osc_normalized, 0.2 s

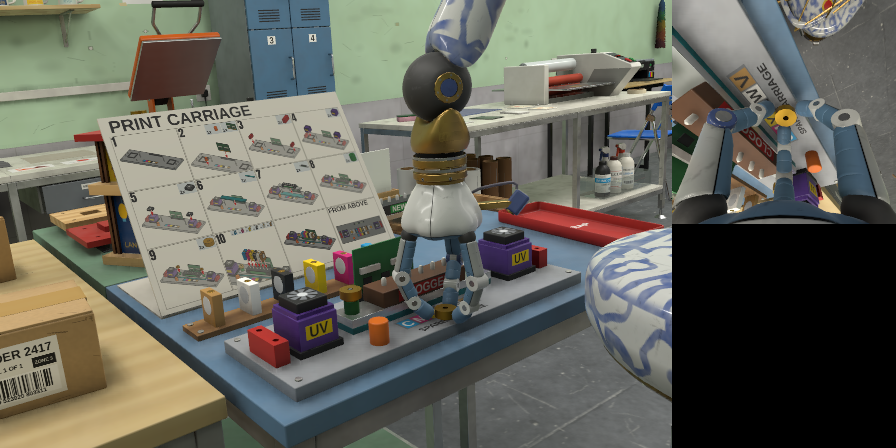R 339 196 16, 0 0 -100, -50 87 0, 28, tips 0 -21 147, 20 13 147, -18 11 147. Base. Camera -181 703 304, 80 -55 -24, -59 -81 -8

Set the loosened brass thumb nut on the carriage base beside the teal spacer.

[0.006, 0.007, 0.114, -0.001, 0.000, -0.091, 0.47, 0.000, -0.015, 0.000, 0.001, -0.002, 0.000, -0.009, 0.005, 0.000, 0.000, 0.000, 0.000]
